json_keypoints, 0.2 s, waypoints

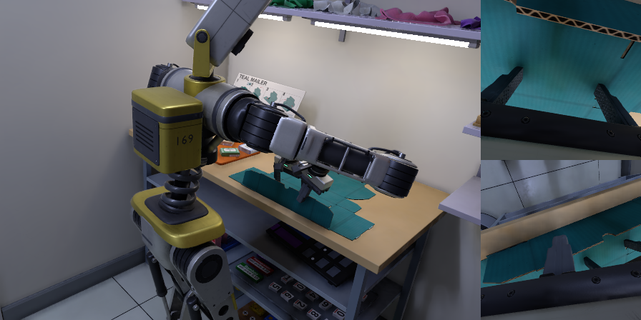R 358 -98 62, -2 33 -94, -8 94 33, 0. L 446 32 16, 19 2 -98, -9 100 0, 109. Base. Camera -516 -812 660, 59 70 -40, 78 -62 8
{"right": {"points": [360.0, -136.9, 174.9, 359.0, -107.0, 58.3, 357.4, -88.2, 64.8]}, "left": {"points": [423.9, 29.6, 134.1, 440.3, 96.1, 16.3, 452.2, -32.8, 16.3]}, "base": [0.0, 0.0, 0.000]}

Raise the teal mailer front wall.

{"right": {"points": [386.7, -136.1, 157.7, 384.4, -104.8, 41.4, 382.8, -85.9, 48.3]}, "left": {"points": [422.3, 31.9, 119.3, 437.6, 99.5, 1.8, 448.4, -30.0, 0.5]}, "base": [-0.1, -0.1, 0.000]}
